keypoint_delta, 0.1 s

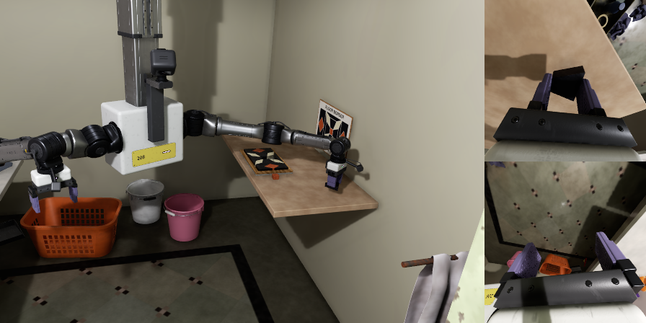R -518 589 1021, 0 100 0, -75 0 -66, 94. L 460 745 1596, 0 100 0, -64 0 -77, 44. Base. Camera 1636, 2 39 92, 100 -6 0

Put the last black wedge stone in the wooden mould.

R500500501 L482495527512499502485500499 B500500500
